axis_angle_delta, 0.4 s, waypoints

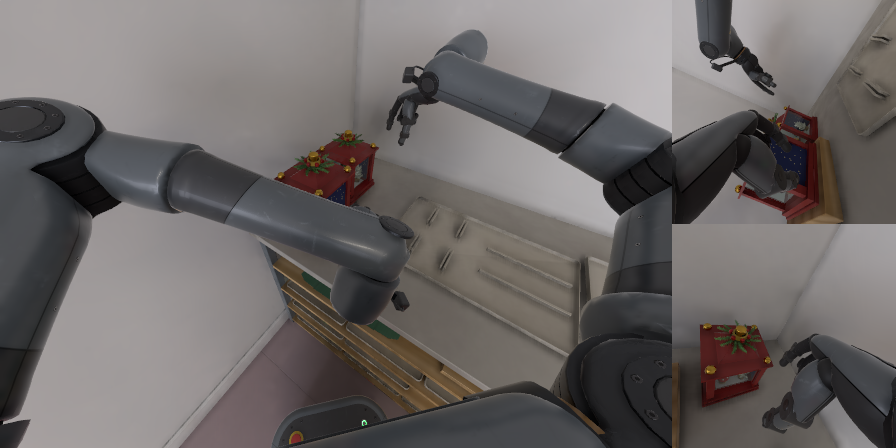R 707 -296 244, 3 18 -98, 100 -7 2, 46, tips 17 3 124, 27 88 125, 6 44 75, -13 40 66. L 451 -109 144, 62 17 -76, -72 53 -46, 17, tips 17 -23 124, 25 -69 125, 6 -44 75, -13 -40 67. Base. Camera 129 -15 520, 68 -13 -72, -18 -98 0

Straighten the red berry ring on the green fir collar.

right position: -4.8 -5.5 -1.0; rotation: 0.86 0.12 -0.49 5.7; gripper: 4.6; thumb: 0.0 0.0 0.0; index: 0.0 0.0 0.0; middle: 0.0 0.0 0.0; ring: 0.0 0.0 -0.1
left position: 0.0 0.0 0.0; gripper: 1.7; thumb: 0.0 0.0 -0.1; index: 0.0 0.0 0.0; middle: 0.0 0.0 0.0; ring: 0.0 0.1 0.0
base: 0.0 0.0 0.0
